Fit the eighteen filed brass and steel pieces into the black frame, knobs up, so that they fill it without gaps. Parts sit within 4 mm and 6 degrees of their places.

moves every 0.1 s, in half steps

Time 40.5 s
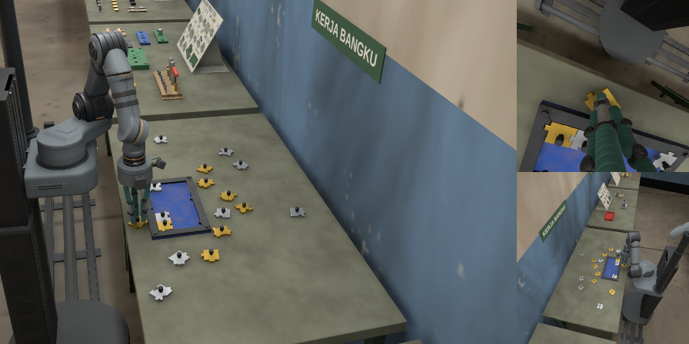C531 R427763609500600500400500510020e407640635

hold
hold
hold
hold
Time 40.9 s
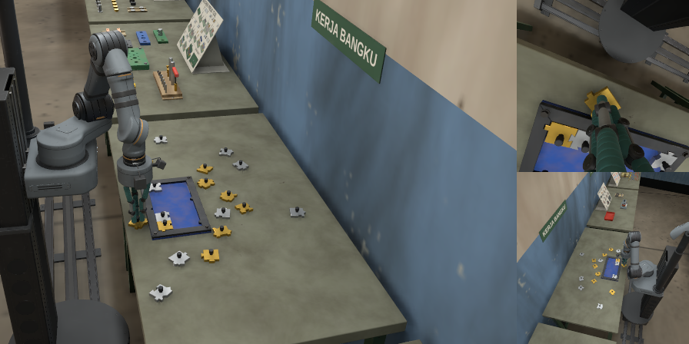C531 R427763609500600500400500510012e407640635

hold
hold
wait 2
R500486500
R501470502
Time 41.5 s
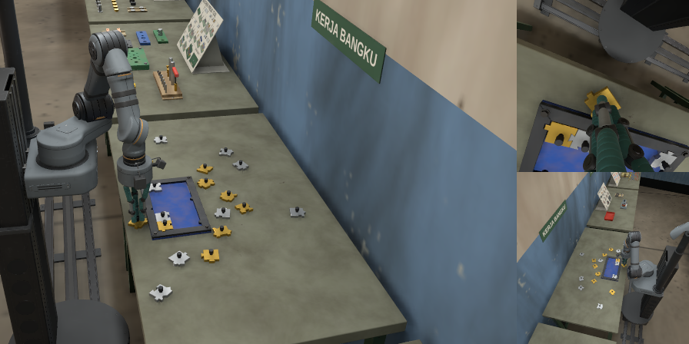C531 R427762609500600500400500510012e406639635

R502454514500492500500
R506446529500484500500
R512460557500474500500
R519480582500462500500
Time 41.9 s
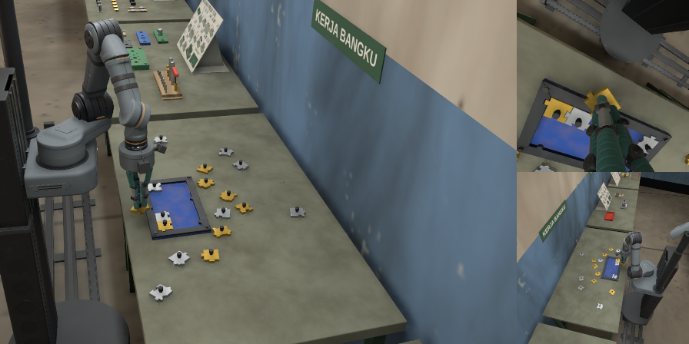C531 R428752616500600500400500498012e401634645

R523492600500454500500
R524498603502452499500
R521502596502456501500
R519506582502464499500
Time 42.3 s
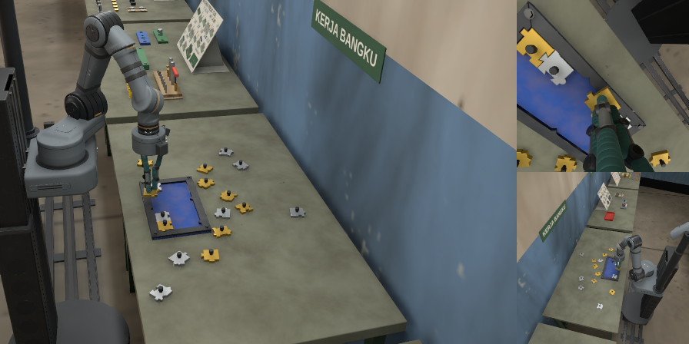C531 R433751637499600499406499465012e399633656

R514510556502476499500
R508514533502488499500
R504510513
R501502504502498499500
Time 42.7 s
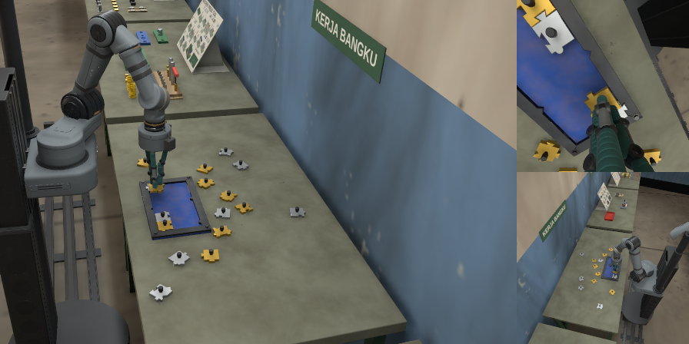C531 R435754646500600500411499454012e401634659

hold
hold
R500512500
R501524502
